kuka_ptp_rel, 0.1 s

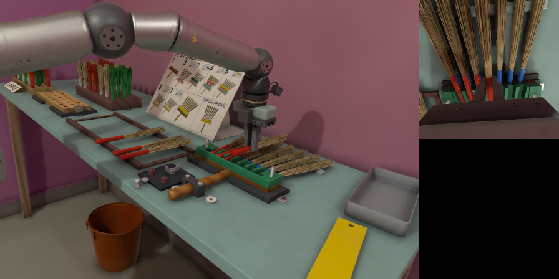R joints -15 68 14 37 -12 71 -15, 737 255 75, 7 5 -100, 62 -79 0, 12. Torso joints 534. Camera 513 -521 373, 13 93 -34, 99 -11 8

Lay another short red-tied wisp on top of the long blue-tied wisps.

PTP_REL {A1 -0.08, A2 0.65, A3 -0.06, A4 -0.30, A5 -0.02, A6 -0.34, A7 0.00}
GRIP(0.4)
